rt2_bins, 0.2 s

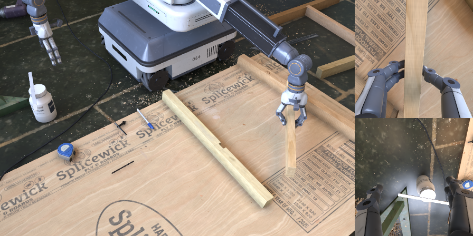R 608 23 265, 0 0 -100, 0 100 0, 126, tips 0 -75 146, 12 74 147, -12 74 147. L -13 812 130, 8 16 -98, 67 -74 -7, 21, tips 0 19 145, 12 -20 146, -12 -20 146. Camera 920 1358 1139, -42 -57 -70, -81 59 0

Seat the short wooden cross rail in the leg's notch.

0 128 128 128 128 128 128 0 128 128 128 128 128 128 128 128 128 129 114 132 133 132 100 241 128 128 128 128 128 128 128 128 128
